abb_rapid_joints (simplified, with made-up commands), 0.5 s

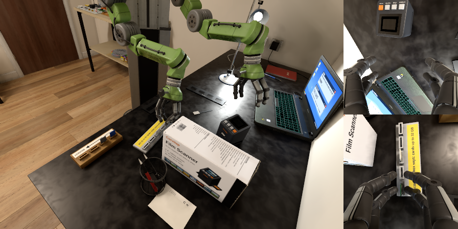R joints -42 16 4 73 126 98 -36, 515 50 787, 41 -19 -89, -63 -76 -13, 13, tips 18 -15 147, 18 14 147, -18 15 147, -18 -14 147. L joints 24 -20 69 53 30 -98 24, 523 400 894, 31 15 -94, -90 -29 -34, 100, tips 18 58 146, 18 -58 147, -18 -58 147, -18 58 147. Torso joints 759. Base. Camera 1058 -51 1303, -73 17 -66, 15 99 8
T_ROB_R: MoveAbsJ [-41.5,15.7,3.7,72.8,125.5,97.7,-35.5], v10, fine, tool0;
T_ROB_R: g_MoveTo 12.7;
T_ROB_R: Set_thumb [18.4,-14.8,146.8];
T_ROB_R: Set_index [18.4,13.9,146.7];
T_ROB_R: Set_middle [-18.4,14.6,146.8];
T_ROB_R: Set_ring [-18.4,-14.0,146.8];
T_ROB_L: MoveAbsJ [24.4,-20.2,69.4,52.5,29.7,-98.1,23.6], v10, fine, tool0;
T_ROB_L: g_MoveTo 100.0;
T_ROB_L: Set_thumb [18.1,57.7,146.3];
T_ROB_L: Set_index [18.4,-58.2,146.8];
T_ROB_L: Set_middle [-18.4,-57.8,146.6];
T_ROB_L: Set_ring [-18.4,58.2,146.6];
Set_torso [758.6];
Set_base [0.0,0.0,0.0];

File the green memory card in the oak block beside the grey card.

T_ROB_R: MoveAbsJ [-41.5,15.5,4.0,73.2,125.3,98.2,-36.0], v10, fine, tool0;
T_ROB_R: g_MoveTo 0.0;
T_ROB_R: Set_thumb [18.4,-4.4,146.9];
T_ROB_R: Set_index [18.4,4.8,146.8];
T_ROB_R: Set_middle [-18.4,4.8,146.9];
T_ROB_R: Set_ring [-18.4,-4.4,147.0];
T_ROB_L: Set_thumb [18.1,58.2,146.3];
T_ROB_L: Set_index [18.4,-58.3,146.8];
T_ROB_L: Set_middle [-18.4,-58.5,146.5];
T_ROB_L: Set_ring [-18.4,58.5,146.6];
Set_base [0.0,-0.2,0.0];
